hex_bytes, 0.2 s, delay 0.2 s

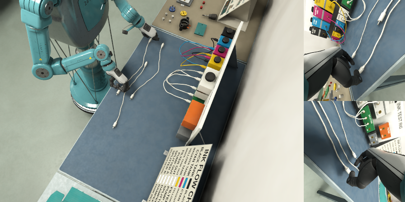R -114 1062 566, -16 93 -34, 90 0 -43, 11, tips 18 29 107, 18 66 107, 6 43 74. L 55 1061 922, 16 93 34, -91 0 42, 11, tips 18 -29 107, 17 -65 108, 7 -43 74. Base. Camera 1088, 5 90 43, 100 -6 0

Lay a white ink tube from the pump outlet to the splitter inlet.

81A802851800800800E20800800800800800800800800800827802849800800800E44800800800800800800800800800800800800
